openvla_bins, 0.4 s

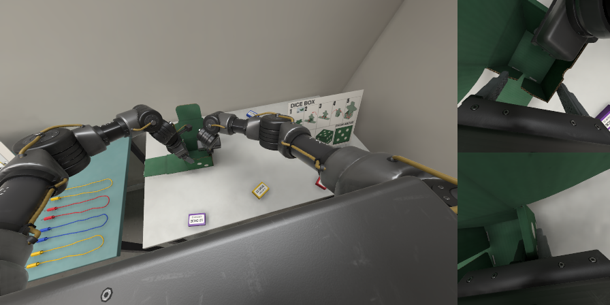R -104 -19 864, -8 22 97, 98 -16 12, 13. L -204 2 776, 19 38 91, 49 76 -42, 96. Base. Camera 765, 0 -55 -84

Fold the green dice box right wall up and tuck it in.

128 121 118 127 128 127 56 128 128 128 128 128 128 218 128 128 128
